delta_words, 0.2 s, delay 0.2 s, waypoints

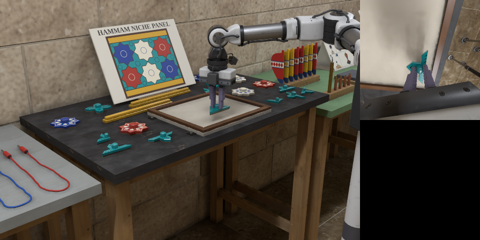R 115 439 1353, 0 100 0, 88 0 -48, 17. Base. Camera 504, -1 34 94, 100 2 0

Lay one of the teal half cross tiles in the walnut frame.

R down 8 near 3 ccw 1 close 1
